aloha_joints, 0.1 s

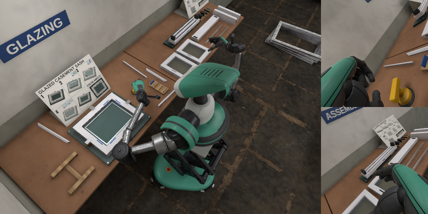R joints -16 29 99 135 81 -91 61, 253 -527 303, 78 35 -52, 41 -91 0, 96, tips 15 -12 123, 21 106 124, 4 106 125, -13 107 122, -28 104 102. L joints 73 50 -73 130 23 -46 44, 498 -11 149, 48 -25 -84, -55 66 -51, 10, tips 17 -28 107, 18 -62 108, 6 -44 74, -10 -41 66, -21 -39 60. Torso joints 201. Base. Camera -78 657 1263, 27 -47 -84, -82 -57 5
[1.280, 0.872, -1.280, 2.265, 0.406, -0.804, 0.776, 0.10, 0.017, -0.028, 0.107, 0.018, -0.062, 0.108, 0.006, -0.044, 0.074, -0.010, -0.041, 0.066, -0.021, -0.039, 0.060, -0.276, 0.504, 1.721, 2.361, 1.420, -1.593, 1.057, 1.00, 0.015, -0.012, 0.123, 0.021, 0.106, 0.124, 0.004, 0.106, 0.125, -0.013, 0.107, 0.122, -0.028, 0.104, 0.102, 0.201, 0.000, 0.000, 0.000]

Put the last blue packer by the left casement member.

[1.204, 0.709, -1.250, 2.239, 0.245, -0.975, 0.967, 0.06, 0.017, -0.032, 0.106, 0.018, -0.062, 0.108, 0.006, -0.044, 0.074, -0.010, -0.041, 0.065, -0.021, -0.039, 0.060, -0.275, 0.504, 1.721, 2.361, 1.420, -1.593, 1.057, 1.00, 0.015, -0.012, 0.123, 0.021, 0.106, 0.124, 0.004, 0.106, 0.125, -0.013, 0.107, 0.122, -0.028, 0.104, 0.102, 0.201, 0.000, 0.000, 0.000]
